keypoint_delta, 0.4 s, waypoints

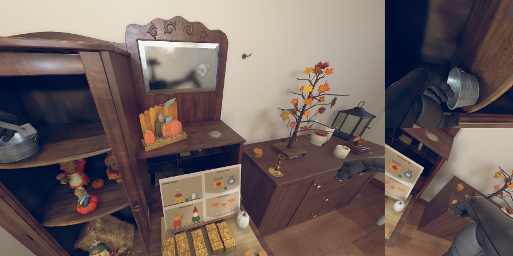R 418 281 203, 0 100 0, -7 0 100, 96, tips 15 -12 123, 21 106 124, 4 106 125, -13 107 122, -28 104 102. L -564 202 312, -61 79 1, 25 20 -95, 28, tips 15 -25 124, 21 -68 125, 4 -69 125, -12 -69 121, -27 -71 109. Base. Camera 768, 0 45 90, 100 0 0

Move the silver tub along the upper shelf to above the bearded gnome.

R500499498500501501500501501 L470497501512510525517507517t500500500i500500500m500500500r500500500l500500500 B500500500
